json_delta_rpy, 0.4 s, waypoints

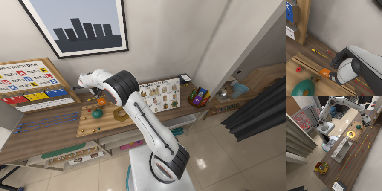R 695 384 936, -7 0 -100, 100 -2 -7, 22, tips 21 45 176, 34 88 178, 9 89 178, -14 57 94, -30 55 85. Base. Head -15 48. Camera 18 138 1596, 65 -17 -74, -26 -97 0

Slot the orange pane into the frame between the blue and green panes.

{"arm": {"position": {"x": 0.0, "y": -2.5, "z": -32.2}, "rotation": {"roll": -0.2, "pitch": -0.4, "yaw": 0.5}, "grip": 0.10, "thumb": {"thumb_x": 0.0, "thumb_y": 5.0, "thumb_z": 0.0}, "index": {"index_x": 0.0, "index_y": -4.0, "index_z": 0.0}, "middle": {"middle_x": 0.0, "middle_y": -5.0, "middle_z": 0.0}, "ring": {"ring_x": 0.0, "ring_y": 0.1, "ring_z": -0.1}, "little": {"little_x": 0.4, "little_y": -0.1, "little_z": 0.1}}, "head": {"pan": -0.1, "tilt": 0.0}}
